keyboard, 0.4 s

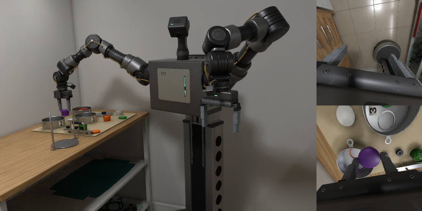R -618 400 1904, 1 100 0, 92 0 -39, 57. L 192 286 975, 0 100 0, -73 0 69, 110. Base. Camera 1368, -1 21 98, 100 4 0

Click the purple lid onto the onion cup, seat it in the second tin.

R> a69 f1 s34 e5 x11
